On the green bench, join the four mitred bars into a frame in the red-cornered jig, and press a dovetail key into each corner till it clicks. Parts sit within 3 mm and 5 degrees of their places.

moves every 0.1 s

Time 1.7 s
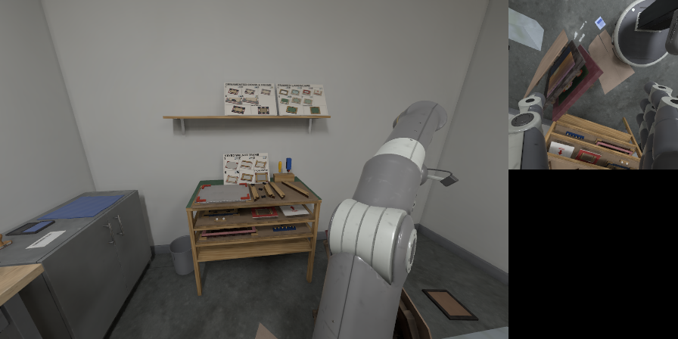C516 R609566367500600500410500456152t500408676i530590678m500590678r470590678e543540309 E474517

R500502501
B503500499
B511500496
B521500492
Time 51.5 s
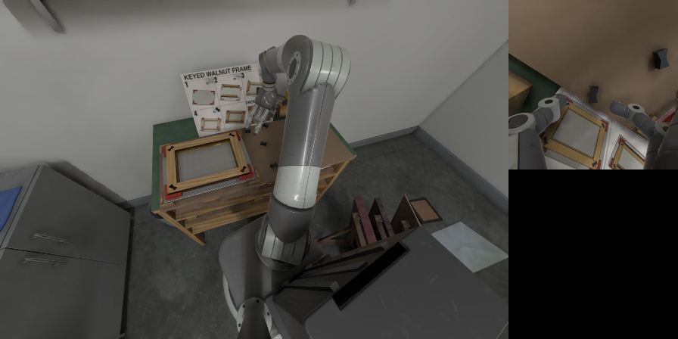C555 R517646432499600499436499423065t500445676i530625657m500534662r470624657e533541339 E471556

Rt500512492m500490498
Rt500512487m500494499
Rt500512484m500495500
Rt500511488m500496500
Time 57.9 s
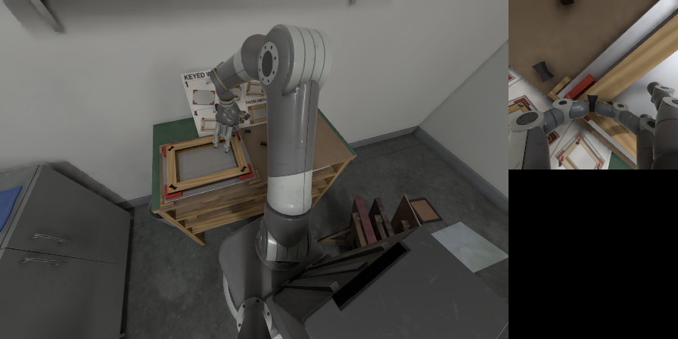C555 R473647407500600500453500412009t500481658i530595677m500513660r470595676e518532328 E471556

Ri500517491m500510500r500519490
Ri500517490r500520488
Ri500515490r500516489
Ri500513490r500512490
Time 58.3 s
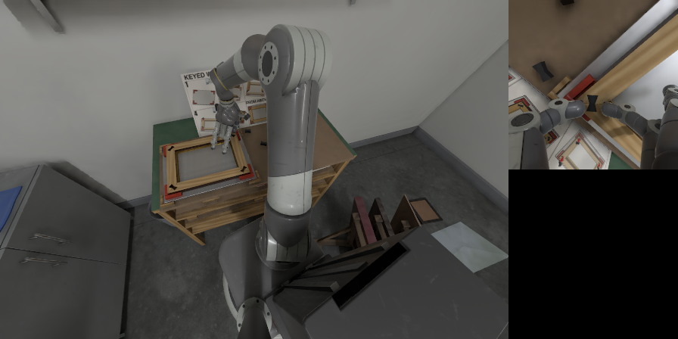C555 R473647407500600500453500412023t500476658i530613667m500522660r470615665e518532328 E471556

Ri500511491r500509493
R502499502
R504497506i500504496r500503498
R507497510
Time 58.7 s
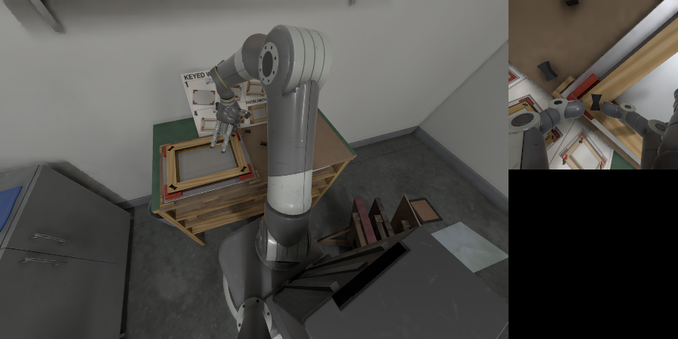C555 R474646408500600500453500412024t500475658i530623658m500522661r470624657e518532329 E471556

R507500511
R506505508
R503509503i500501500
R501511500
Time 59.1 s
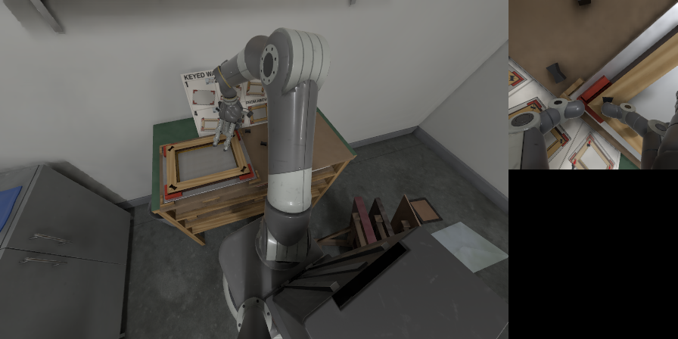C555 R476648412500600500453500412023t500475658i530626656m500522659r470625657e519534332 E471556

R500512499
R500514500
R501516500
R501516500m500502506
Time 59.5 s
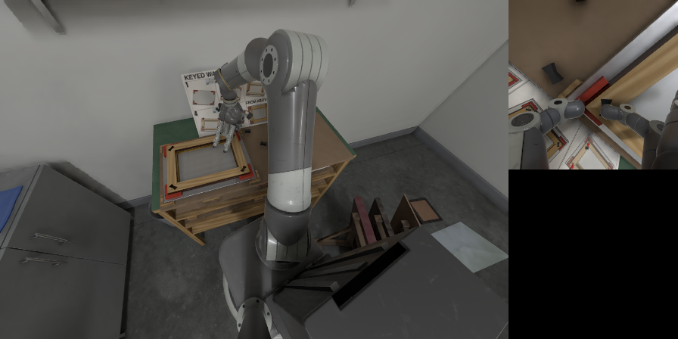C555 R476650412499600500453499412022t500475658i530625657m500520654r470625657e519535333 E471556

Rm500503508
R502508501t500501499m500506508
R502498502t500505498i500497502m500501505r500498502
R502487501t500508497i500493506m500495502r500494505
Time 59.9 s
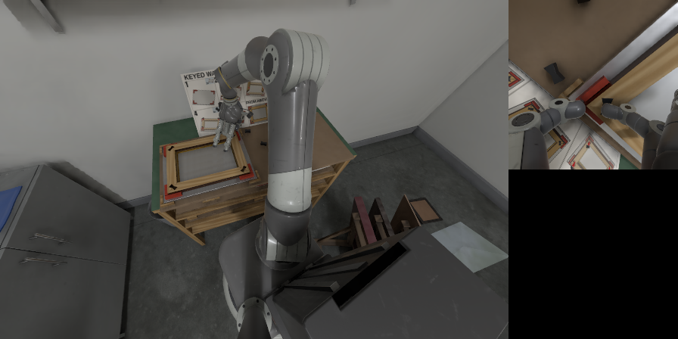C555 R476648412500600499453499412021t500477657i530623659m500522658r470623658e519534332 E471556

R501476499t500507497i500493506m500492498r500491508
R500472498t500497501i500503497m500502502r500502498
R500477499
R500486500
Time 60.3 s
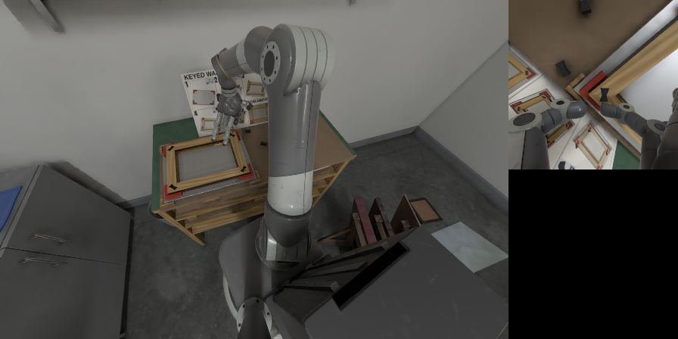C555 R476638412500600500453500412020t500478657i530623658m500521659r470623659e519531328 E471556

Rr500503497
hold
hold
R501501498
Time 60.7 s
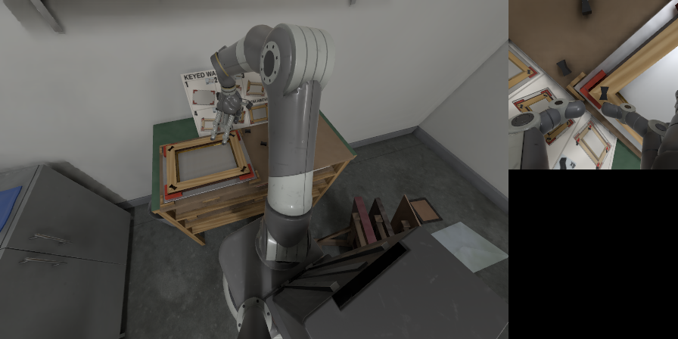C555 R476637412500600500453500412022t500476658i530624657m500522660r470625657e519531327 E471556

R503500498500504500500
R506500497500511500500
R510500495500520500500
R514500494500530500500
